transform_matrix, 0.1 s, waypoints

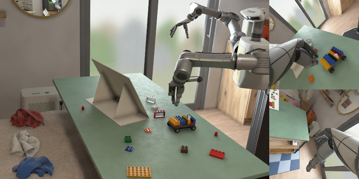R 495 -441 335, 0 0 -100, 100 0 0, 104, tips 9 -10 133, 25 112 135, 7 113 135, -11 113 131. L 488 490 160, 1 -1 -100, -25 97 -1, 5, tips 17 -41 135, 27 -63 136, 6 -60 134, -11 -46 60. Base. Camera 523 1959 749, 12 -93 -34, -99 -14 6
right matrix: 0.002 1.000 -0.001 0.495 1.000 -0.002 0.000 -0.441 0.000 -0.001 -1.000 0.335; gripper: 0.104; thumb: 0.009 -0.010 0.133; index: 0.025 0.112 0.135; middle: 0.007 0.113 0.135; ring: -0.011 0.113 0.131
left matrix: -0.969 -0.249 0.007 0.488 -0.249 0.968 -0.011 0.490 -0.004 -0.013 -1.000 0.160; gripper: 0.005; thumb: 0.017 -0.041 0.135; index: 0.027 -0.063 0.136; middle: 0.006 -0.060 0.134; ring: -0.011 -0.046 0.060
base: 0.000 0.000 0.000

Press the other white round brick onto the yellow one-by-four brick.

right matrix: 0.000 1.000 0.001 0.496 1.000 0.000 0.000 -0.440 0.000 0.001 -1.000 0.334
left matrix: -0.997 -0.077 -0.008 0.465 -0.077 0.997 -0.025 0.460 0.010 -0.024 -1.000 0.155; gripper: 0.000; thumb: 0.019 -0.059 0.128; index: 0.023 -0.049 0.131; middle: 0.006 -0.055 0.132
